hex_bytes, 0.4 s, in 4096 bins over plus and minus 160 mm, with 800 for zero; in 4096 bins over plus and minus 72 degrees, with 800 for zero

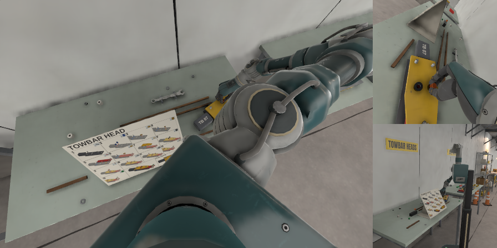R 206 663 401, 0 100 -3, -98 -1 -21, 6, tips 14 34 125, 23 54 126, 6 57 125, -10 43 56, -22 42 51. Base. Head -49 69. Camera 734, 0 93 36, 100 0 0

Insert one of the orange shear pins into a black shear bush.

7FA7FC80D800800800E437D96D385681F8BE83F8088A7836800800800800800800800800800800800
